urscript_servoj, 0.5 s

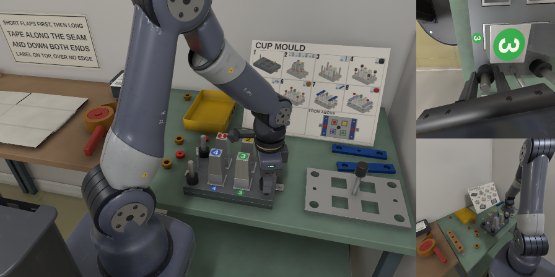R joints 44 29 108 -1 42 32, 316 -247 71, -1 0 -100, 97 26 -1, 32. Torso joints 526. Base. Camera -297 -297 681, 76 24 -61, 27 -96 -5
servoj([0.7636, 0.5112, 1.8935, -0.0097, 0.7373, 0.5549])
rq_move(180)
set_torso([0.526])
set_base([0.000, 0.000, 0.0000])

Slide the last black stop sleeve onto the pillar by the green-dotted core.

servoj([0.7638, 0.5641, 1.9056, -0.0105, 0.6701, 0.5558])
rq_move(255)
